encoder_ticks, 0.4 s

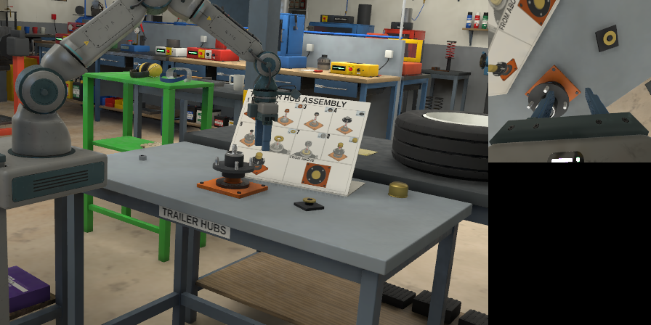R joints 29 43 -18 84 15 55 -12, 509 -380 970, 1 0 -100, -63 -78 0, 60. Torso joints 554. Base. Camera -862 -1286 1290, 80 56 -22, 59 -81 6
2373,2534,1842,3003,2218,2679,1915,60,554,0,0,2048

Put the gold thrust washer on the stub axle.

2467,2679,1841,2798,2244,2735,1916,60,555,0,0,2048
